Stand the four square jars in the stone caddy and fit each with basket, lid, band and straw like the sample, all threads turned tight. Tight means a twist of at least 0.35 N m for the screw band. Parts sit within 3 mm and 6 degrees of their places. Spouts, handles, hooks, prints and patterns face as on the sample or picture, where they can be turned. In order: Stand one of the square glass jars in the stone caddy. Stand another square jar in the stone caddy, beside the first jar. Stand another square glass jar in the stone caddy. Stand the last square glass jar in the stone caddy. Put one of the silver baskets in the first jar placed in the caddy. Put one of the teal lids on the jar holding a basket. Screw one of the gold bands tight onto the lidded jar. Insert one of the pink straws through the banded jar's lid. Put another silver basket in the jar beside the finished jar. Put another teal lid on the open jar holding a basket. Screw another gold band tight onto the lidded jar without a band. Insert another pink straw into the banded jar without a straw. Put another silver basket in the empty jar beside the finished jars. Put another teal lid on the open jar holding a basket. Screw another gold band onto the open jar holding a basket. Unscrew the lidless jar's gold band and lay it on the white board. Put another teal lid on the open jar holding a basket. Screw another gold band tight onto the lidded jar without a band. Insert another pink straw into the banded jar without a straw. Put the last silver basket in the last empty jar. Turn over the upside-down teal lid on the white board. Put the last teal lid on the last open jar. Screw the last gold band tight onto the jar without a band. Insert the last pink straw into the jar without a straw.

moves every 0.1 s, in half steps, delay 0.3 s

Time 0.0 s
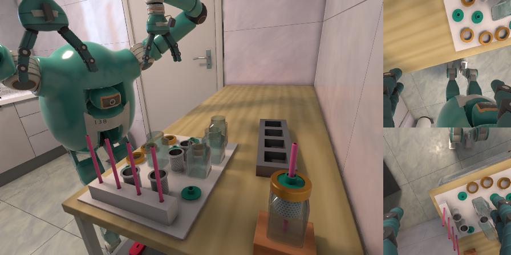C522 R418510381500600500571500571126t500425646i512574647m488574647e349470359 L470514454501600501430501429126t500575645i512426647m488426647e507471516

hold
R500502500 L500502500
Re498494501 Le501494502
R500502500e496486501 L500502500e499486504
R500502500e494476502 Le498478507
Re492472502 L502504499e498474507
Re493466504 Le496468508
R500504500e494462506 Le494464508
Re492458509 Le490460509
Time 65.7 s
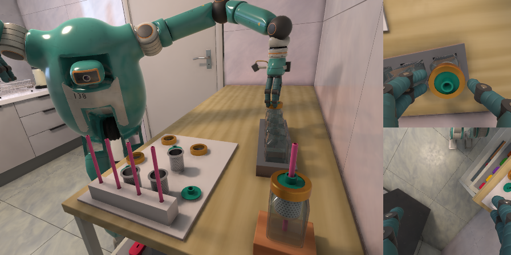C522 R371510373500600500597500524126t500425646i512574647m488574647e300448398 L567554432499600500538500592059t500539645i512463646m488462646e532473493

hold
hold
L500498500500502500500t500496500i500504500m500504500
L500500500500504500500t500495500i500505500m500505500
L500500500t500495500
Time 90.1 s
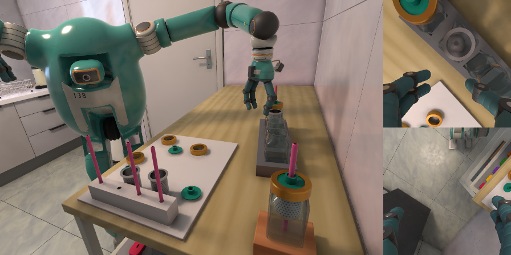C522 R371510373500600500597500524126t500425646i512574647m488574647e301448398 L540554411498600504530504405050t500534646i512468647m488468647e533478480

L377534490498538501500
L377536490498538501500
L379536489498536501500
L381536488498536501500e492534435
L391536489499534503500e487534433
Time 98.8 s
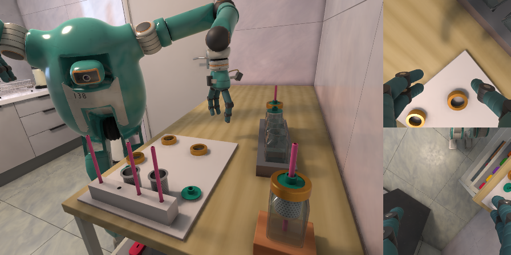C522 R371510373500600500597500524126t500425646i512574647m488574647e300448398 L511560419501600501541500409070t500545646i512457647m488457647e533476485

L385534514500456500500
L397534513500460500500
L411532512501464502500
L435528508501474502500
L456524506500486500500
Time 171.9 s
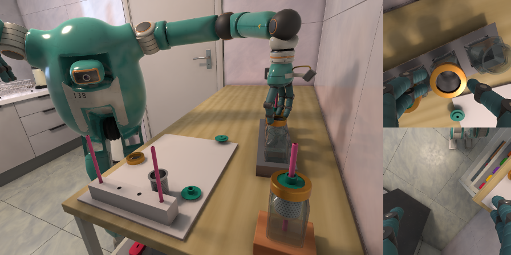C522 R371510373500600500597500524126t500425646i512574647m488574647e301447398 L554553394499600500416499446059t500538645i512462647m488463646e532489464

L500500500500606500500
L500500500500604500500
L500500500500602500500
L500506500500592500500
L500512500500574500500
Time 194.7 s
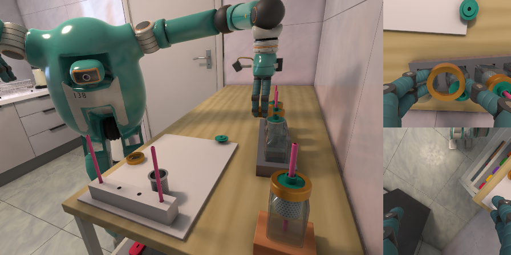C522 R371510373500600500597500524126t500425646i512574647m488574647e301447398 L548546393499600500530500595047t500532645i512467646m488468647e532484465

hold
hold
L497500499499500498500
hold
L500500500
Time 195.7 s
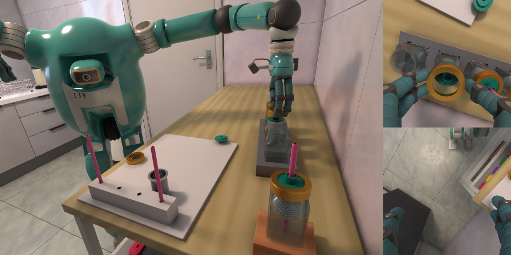C522 R371510373500600500597500524126t500425646i512574647m488574647e301447398 L554548394500600501510499600047t500532645i512467646m488468647e532484464

L500516500
L500520500
L500520500
L500516500
L500510500
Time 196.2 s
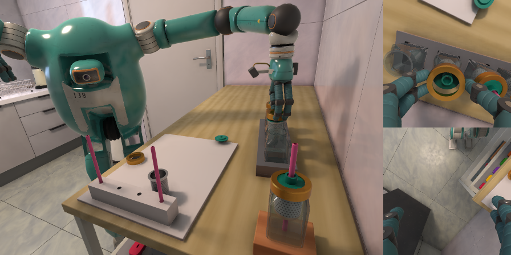C522 R371510373500600500597500524126t500425646i512574647m488574647e301447398 L555552394500600501511499599047t500532645i512467646m488468647e532486464

L500506500
hold
hold
L500502500501530502500
L500502500501562502500
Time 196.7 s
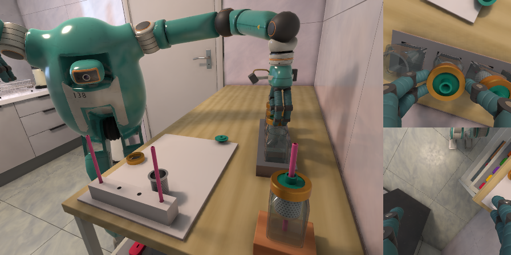C522 R371510373500600500597500524126t500425646i512574647m488574647e301447398 L554555394500600500511500599047t500532645i512467646m488468647e532487464

L500502500500586500500
L501502502502598499500
L499502503502604499500
L501502502500606500500
L501504502499606498500
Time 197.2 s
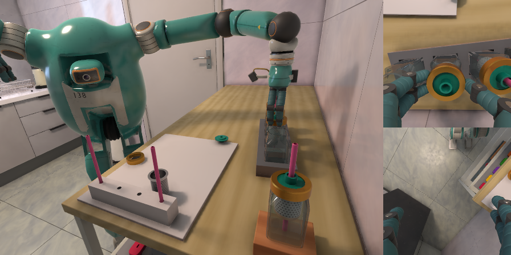C522 R371510373500600500597500524126t500425646i512574647m488574647e301447398 L554555394499600500563501577047t500532645i512467646m488468647e532487464

L501504502501606497500
L501504502502606499500
L500504500500606500500
L501504502500608500500
L501504502500608500500
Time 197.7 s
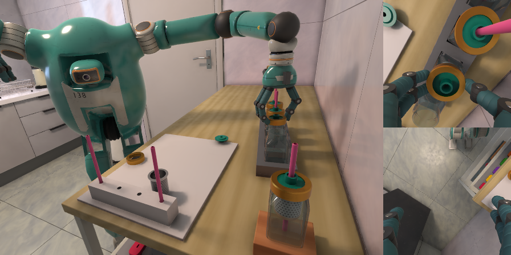C522 R371510373500600500597500524126t500425646i512574647m488574647e301447398 L554555394499600500600501490047t500532645i512467646m488468647e532488464

L501504502500606500500e500496500
L501504502499606498500
L501504502501606497500
L501504502502606499500
L501504502500606500500
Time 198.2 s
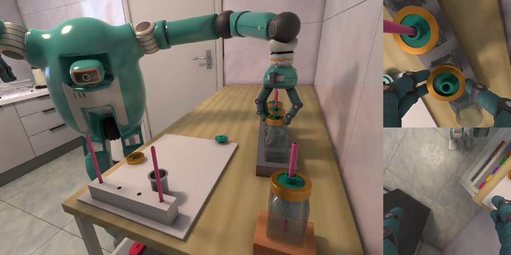C522 R371510373500600500597500524126t500425646i512574647m488574647e301447398 L554555394499600500547500412047t500532645i512467646m488468647e532488464

L501504502500606500500
L501504504500606500500
L501504504500606500500
L501504502502606499500
L503504501502606499500
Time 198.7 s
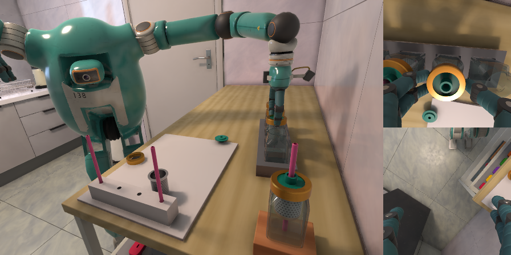C522 R371510373500600500597500524126t500425646i512574647m488574647e301447398 L554555394499600500452499412047t500532645i512467646m488468647e532489465

L503504501500606500500
L503504501500606500500
L503504501500608500500
L503504501500606500500
L501504502500606500500t500473492
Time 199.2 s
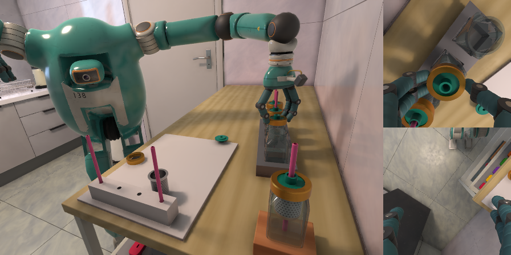C522 R371510373500600500597500524126t500425646i512574647m488574647e301447398 L554555394499600500400499491047t500532645i512467646m488468647e532490465

L500504500500604500500
L500504500500592500500e499496498
L503504501500574500500
L503504501500544500500
hold
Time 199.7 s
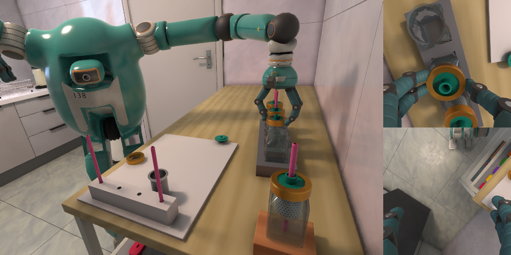C522 R371510373500600500597500524126t500425646i512574647m488574647e301447398 L554556394499600500434500575047t500532645i512467646m488468647e532490465

hold
hold
L500500500500500500500
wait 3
L503502501500498500500t500483496i500514497m500514497
L503504501503496501500t500497500i500502500m500503500
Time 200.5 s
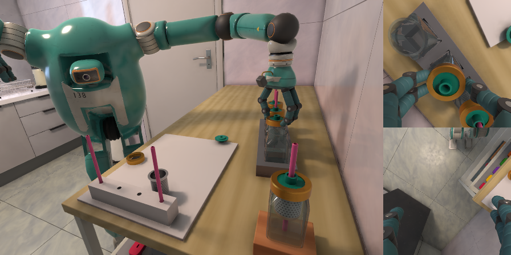C522 R371510373500600500597500524126t500425646i512574647m488574647e301447398 L554556394499600499451500587048t500532645i512468646m488468647e532490465

L501504502503496501500t500501500i500499500m500499500
L501502502502492499500t500502500i500498500m500497500
L501498502500468500500t500503500i500497500m500497500
L500492500500440500500t500504500i500496500m500496500
L500492500500414500500t500504500i500496500
L500494500500400500500
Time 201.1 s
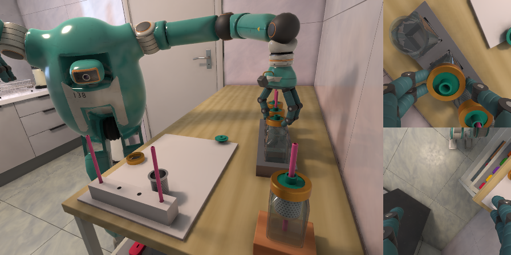C522 R371510373500600500597500524126t500425646i512574647m488574647e301447398 L554556394499600500445500584053t500535646i512465646m488465647e532490465

L499498498500394500500i500499500
L499500498500392500500i500501500
L500500500500392500500i500501500
L500500500500392500500
L500500500500392500500
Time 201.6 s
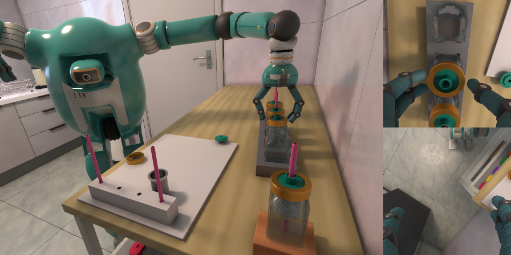C522 R371510373500600500597500524126t500425646i512574647m488574647e301447398 L554554394499600500401499514060t500539646i512461646m488462647e532490465

L500500500500392500500
L500500500500392500500
L500500500500392500500e499492498
L500500500500392500500
L500500500500392500500
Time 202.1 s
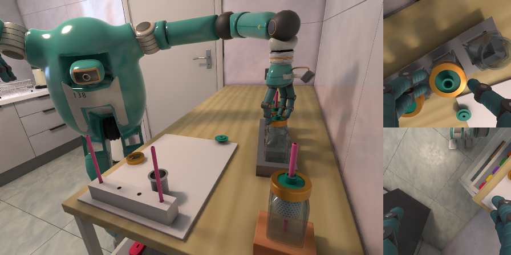C522 R371510373500600500597500524126t500425646i512574647m488574647e301447398 L555554394499600500435500424060t500539646i512462646m488462647e532489465

L500502500500390500500
L500502500500394500500
L500506500500406500500
L500512500500424500500
L500510500500456500500
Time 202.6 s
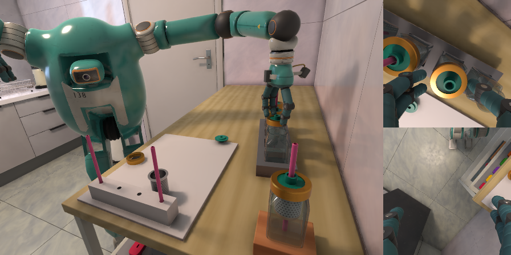C522 R371510373500600500597500524126t500425646i512574647m488574647e301447398 L554554394499600500530500405060t500539646i512462646m488462647e532488465

hold
hold
hold
Lt500495500i500505500m500505500
L500500500500502500500
